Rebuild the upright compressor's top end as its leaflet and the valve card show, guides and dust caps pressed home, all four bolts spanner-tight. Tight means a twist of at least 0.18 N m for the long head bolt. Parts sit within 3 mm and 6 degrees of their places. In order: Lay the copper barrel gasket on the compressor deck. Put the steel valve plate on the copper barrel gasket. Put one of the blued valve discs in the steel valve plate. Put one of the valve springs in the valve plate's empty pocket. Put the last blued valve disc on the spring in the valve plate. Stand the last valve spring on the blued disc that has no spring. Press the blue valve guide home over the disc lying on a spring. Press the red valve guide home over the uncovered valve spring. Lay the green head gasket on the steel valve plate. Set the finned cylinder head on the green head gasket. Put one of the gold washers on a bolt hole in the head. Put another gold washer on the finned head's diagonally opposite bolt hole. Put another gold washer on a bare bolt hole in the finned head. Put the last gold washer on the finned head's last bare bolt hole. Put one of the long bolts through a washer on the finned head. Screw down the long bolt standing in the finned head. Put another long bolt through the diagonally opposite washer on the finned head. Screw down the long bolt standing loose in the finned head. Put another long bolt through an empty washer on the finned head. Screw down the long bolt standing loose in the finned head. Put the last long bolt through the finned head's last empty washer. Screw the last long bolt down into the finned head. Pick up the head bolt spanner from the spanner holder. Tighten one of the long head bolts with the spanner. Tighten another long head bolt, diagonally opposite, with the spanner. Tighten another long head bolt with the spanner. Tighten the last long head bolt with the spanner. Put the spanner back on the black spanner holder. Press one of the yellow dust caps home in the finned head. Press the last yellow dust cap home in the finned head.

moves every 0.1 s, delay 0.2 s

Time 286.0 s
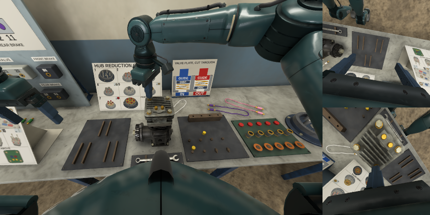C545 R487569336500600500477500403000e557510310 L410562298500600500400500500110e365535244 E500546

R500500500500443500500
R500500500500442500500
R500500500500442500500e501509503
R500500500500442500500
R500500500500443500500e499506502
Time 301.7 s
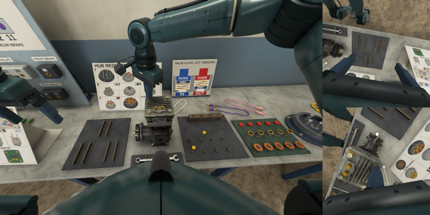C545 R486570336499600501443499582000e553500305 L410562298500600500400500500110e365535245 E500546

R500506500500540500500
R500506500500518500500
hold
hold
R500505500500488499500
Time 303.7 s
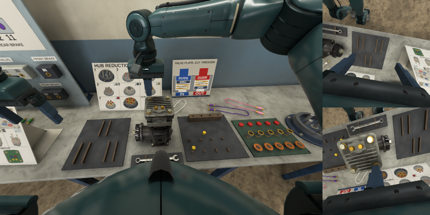C545 R487566336500600501401500486000e556505308 L410562298500600500400500500110e365535245 E500546

R500496500500460500500e501505502
R500496500500460500500
R500495500500460500500
R500496500500460499500
R500496499500460500500e500502501
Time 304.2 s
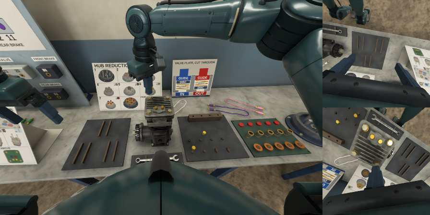C545 R487563336500600500441500419000e557509309 L410562298500600500400500500110e365535244 E500546

R501496494500461500526
R506497479500471500500
R511499463500481500500
R515499453500491500500
R517499448e524490493
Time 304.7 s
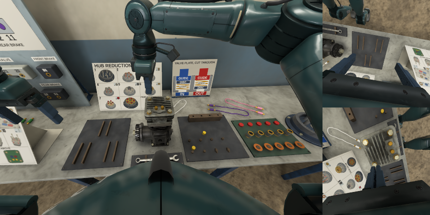C545 R488562330500600500500500400012e562510309 L410563298500600500400500500110e365535244 E500546

R517500445e521488492
R517501445e518490492
R516507447e514494494
R515516451e510498497
R511532465e503506502
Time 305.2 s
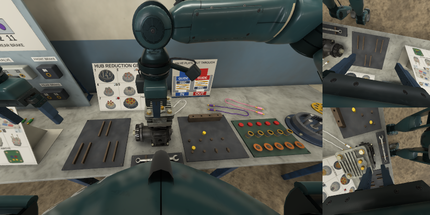C545 R496562305500600501506501400026e571506306 L410563298500600500400500500110e365535244 E500546

R506547480
R502555491
R501556497
R501556499
R500556500e490530510
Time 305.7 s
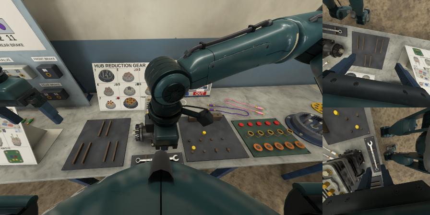C545 R501580290500600501505501400026e572511308 L410563298500600500400500500110e365535244 E500546

R499555500e490529509
R500553502e491529507
R500546507e492528504
R499538512e497523503
R499530514e497519501
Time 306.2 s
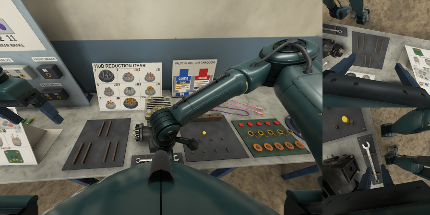C545 R501613290500600500505500400026e566530314 L410563298500600500400500500110e365535244 E500546

R500523512e499513501 Le500500500
R500513507
hold
hold
hold
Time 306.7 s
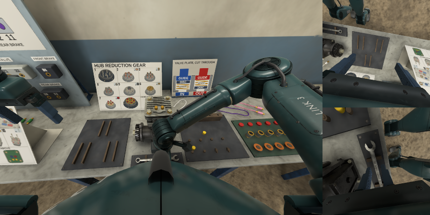C545 R501625296500600500505500400026e565536314 L410563298500600500400500500110e365535244 E500546

hold
hold
R501505501500499500500
R502511502500498500500
R501514501
R500512500
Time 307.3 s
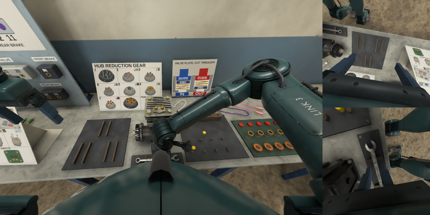C545 R501626296500600501506501400026e565536314 L410563298500600500400500500110e365535244 E500546

R500507500
R500503500
hold
hold
R500500500500500500474
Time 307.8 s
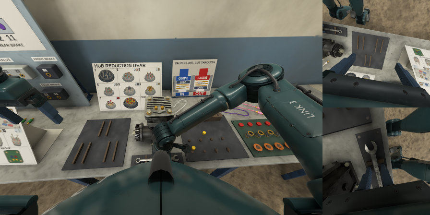C545 R501630296500600500507500400026e565540314 L410563298500600500400500500110e365535244 E500546

hold
hold
hold
hold
hold
hold
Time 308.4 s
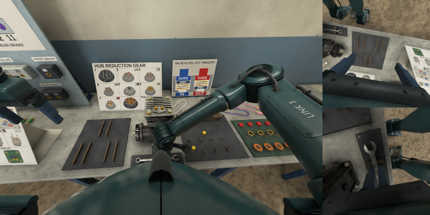C545 R501630296500600500507500400010e565540314 L410563298500600500400500500110e365535244 E500546

hold
R500488499
R501474497
R501461490
R501453483e505468498
R500447485e505465496
R500445492e509467494
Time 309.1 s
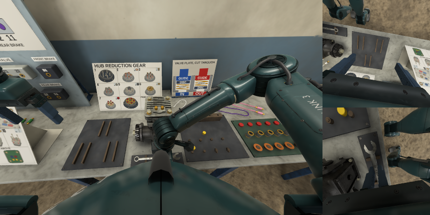C545 R501615292500600501507501400010e567530314 L410563298500600500400500500110e365535244 E500546

R500445497e510468492
R500444499e510467490
R500443500e511469489
R500444501e510473488
R501447502500496500500e511478489
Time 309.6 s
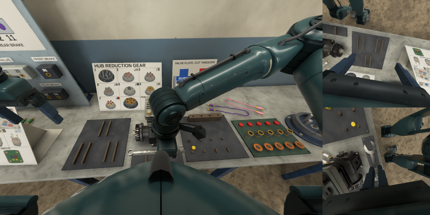C545 R502586290500600501507501400010e572513309 L410563298500600500400500500110e365535244 E500546

R502453503500489501500e512484490
R506469506500478503500e516497494
R509486509500467504500e520510498
R510497511500461504500e521517500
R510500510501460504500
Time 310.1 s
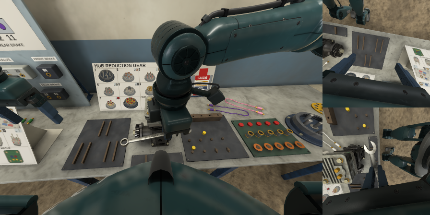C545 R504566292496600500536501407010e580508305 L410563299500600500400500500110e365535244 E500546

R510500510501460505500
R511500509501460505500
R511500509501461505500
R511500509501461505500e515515496
R511500509501460504500
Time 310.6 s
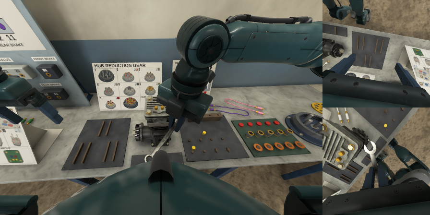C545 R509565297489599496589508455010e590519305 L410562298500600500400500500110e365535244 E500546

R511499509501460504500
R511500509500460505500
R511500509500460505500
R512500509501460505500e508512497
R511501508501462504500e505508498
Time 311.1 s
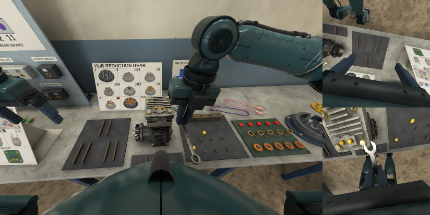C545 R515566302487598487596516525010e596528303 L410563298500600500400500500110e365535244 E500546

R509508506501471503500
R505514504500481502500
R503511502500491501500
hold
hold
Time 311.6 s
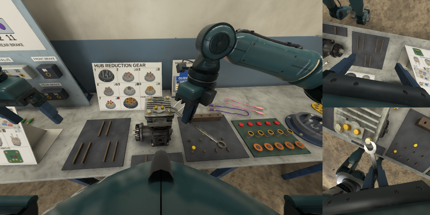C545 R519569305488598482574520564010e598533302 L410562298500600500400500500110e365535244 E500546

hold
R495499499500506500500
R491498499500512499500
R491499500500510499500
R493500503
R496502503
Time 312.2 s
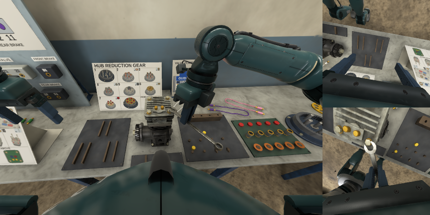C545 R518569305488598484579520558010e597532303 L410562298500600500400500500110e365535244 E500546

R498503501
R499503499
R499501498
R499500498
R498500498
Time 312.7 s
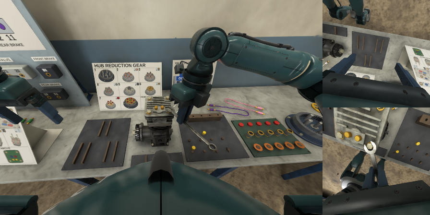C545 R516570305487598484581520555010e595533304 L410562298500600500400500500110e365535244 E500546

R499501498504499497500
R499502498509499493500
R499503499511499491500
R499503500509499492500
R500503500505499495500
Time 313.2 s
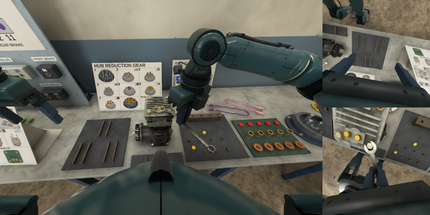C545 R515571305494600493583509555010e592529306 L410562298500600500400500500110e365535244 E500546

R499503501502499498500
R499502501
hold
R500500500
hold
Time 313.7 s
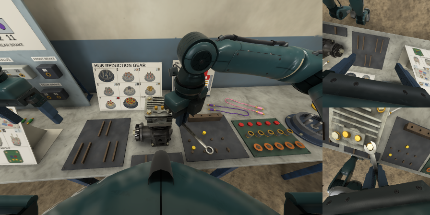C545 R515572306500600500583500556010e589528307 L410562298500600500400500500110e365535244 E500546

R500500500500501500500
R496500498500508500500
R493500496500515500500
R491500495500519500500e491494503
R490500496500520500500e491492503
R490500496500520500500
R489500497500520500500
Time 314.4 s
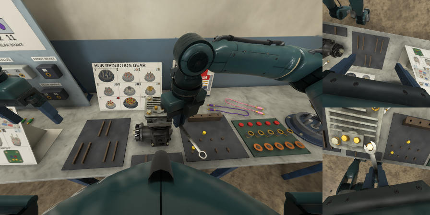C545 R512573304500600500593500537010e586526308 L410562298500600500400500500110e365535244 E500546

R489499498500520500500
R489499499499520500500
R489500499500520500500
R489500500500519500500
R493500500500512501500
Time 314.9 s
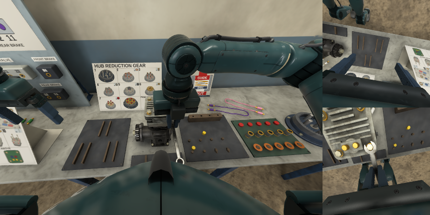C545 R507573303501600500600499502010e581524310 L410563298500600500400500500110e365535244 E500546

R497500500500505501500
hold
hold
R502499500500495500500
R504499499500491500500
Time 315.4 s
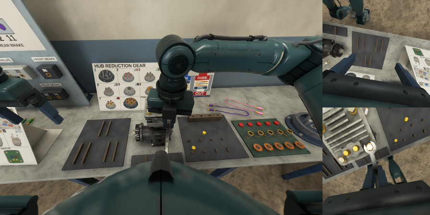C545 R505573303500600500599500487010e579524310 L410563298500600500400500500110e365535244 E500546

R504499497500492500500
R503499494
R502498493
R502497493
R501495495
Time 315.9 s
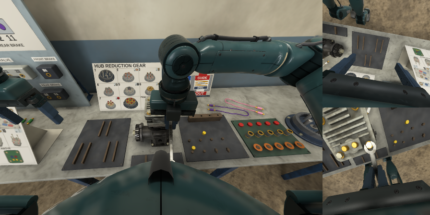C545 R507572301500600500600500497010e581524310 L410563298500600500400500500110e365535244 E500546

R501493497
hold
hold
R500500500
hold
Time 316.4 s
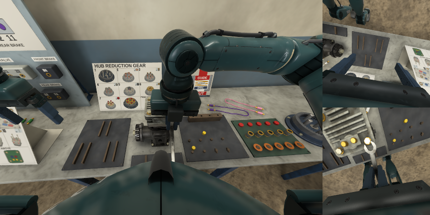C545 R507570299501600500600499497010e581523309 L410563298500600500400500500110e365535244 E500546

R499498500
R496491503499504500500e496491499
R491485509499511499500
R480488519498522497500
R470495527498532496500
R466500531498538495500
R465500532498539494500
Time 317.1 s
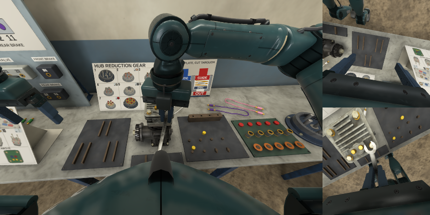C545 R499565307504600497595495468010e572518311 L410563298500600500400500500110e365535244 E500546

R465500532498539495500e457494502
R464500532498539495500e456494499
R464500531498540495500
R464501531498539495500
R466503530498537495500
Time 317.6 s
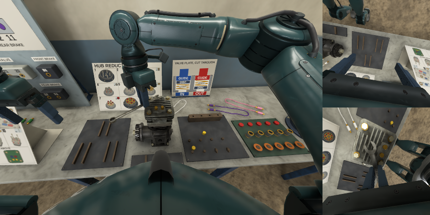C545 R480565323508599487549484414010e549516311 L410563298500600500400500500110e365535244 E500546

R469505527498534496500
R480511518499522498500
R492517508500509499500
R499513502
hold
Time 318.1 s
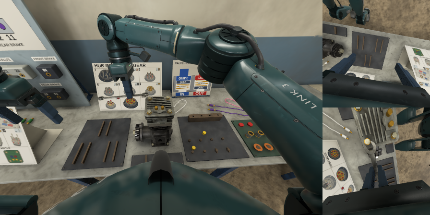C545 R468570334507598480504480402010e530521308 L410563298500600500400500500110e365535244 E500546

hold
hold
R503499497500494500500
R506500494500489500500e508494501
R507500496500491500500
R507501501
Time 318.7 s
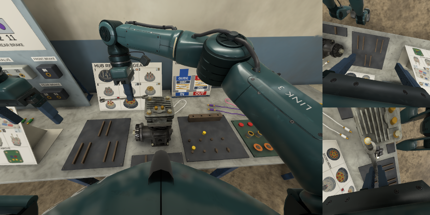C545 R469571333508598481509480402010e531521309 L410563298500600500400500500110e365535244 E500546

R504503502
R502504501
R501502499
R501500498
R501500497
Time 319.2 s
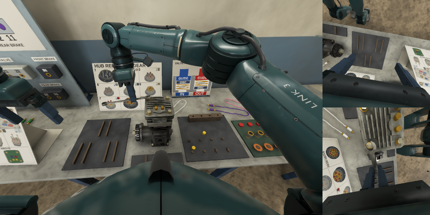C545 R471572333509598481515480403010e533521309 L410563298500600500400500500110e365535244 E500546

R501500497501500501500
R500500498505500503500
R500499499510500505500
R500499499512501506500
R500499500511501506500
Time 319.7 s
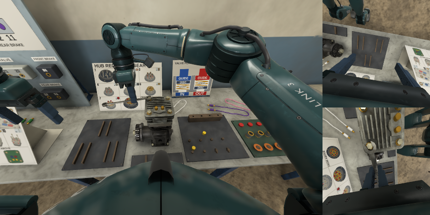C545 R471572332506599487516486402010e538520310 L410563298500600500400500500110e365535244 E500546

R501501500507501503500
R501502501
R501502501
hold
hold
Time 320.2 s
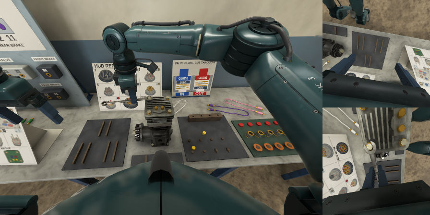C545 R471572333500600501516501401010e544518311 L410563298500600500400500500110e365535244 E500546

hold
R499500504500508500500
R499500509500516500500
R500500511500520500500
R500500511501520501500e497497499
R501500511501520501500e498497499
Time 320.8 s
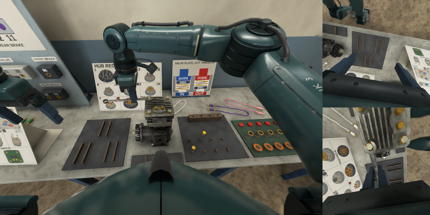C545 R471573335500600500501500400010e542518311 L410563298500600500400500500110e365535244 E500546

R502500511501520500500e498498499
R503500511501520500500e497499500
R503500511501521500500e499499499
R504500510501521500500e500500500
R504500509500519500500e501498499
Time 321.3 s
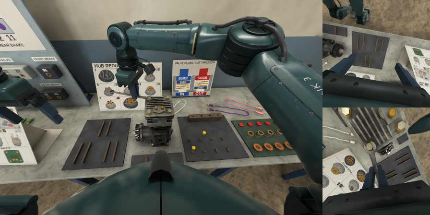C545 R472573340500600500469500405010e541517310 L410563298500600500400500500110e365535244 E500546

R503500506500513501500e501500501
Re502499500
hold
hold
R502500503501506500500
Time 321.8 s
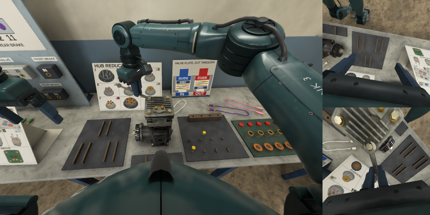C545 R473573343500600500446500416010e541517310 L410563298500600500400500500110e365535245 E500546

R504500505501512500500
R505500506500515500500
R505500506500514500500
R503500504500509500500
hold
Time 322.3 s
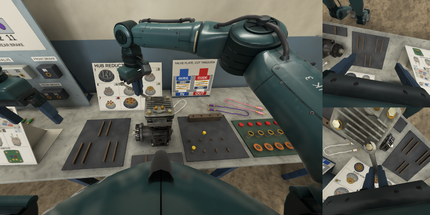C545 R475572345500600500434500425011e542517310 L410563298500600500400500500110e365535244 E500546

hold
R499500499500496500500
R497500497500491500500
R494500498500492500500
R493499501
